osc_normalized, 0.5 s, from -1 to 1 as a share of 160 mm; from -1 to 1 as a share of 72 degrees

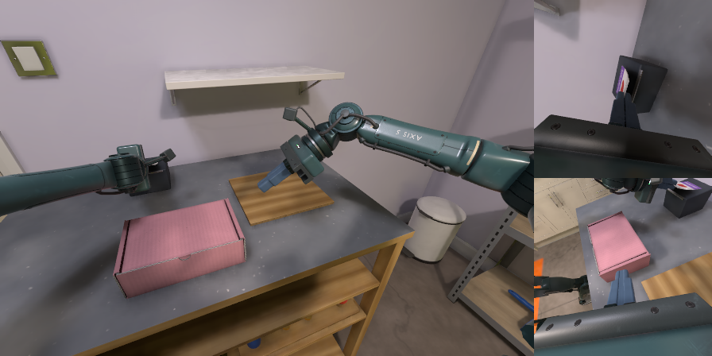R 503 -176 147, 15 77 -62, 98 -20 0, 0. L 772 93 110, 92 1 -40, -40 -1 -92, 0. Base. Head -21 31. Camera 113 -32 414, 80 -31 -51, -36 -93 0

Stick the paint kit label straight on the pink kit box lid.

[0.000, 0.000, 0.000, 0.000, 0.000, 0.000, 1.00, -0.159, 0.001, 0.261, 0.000, 0.000, 0.000, 1.00, 0.000, 0.000, 0.000, 0.000, 0.000]
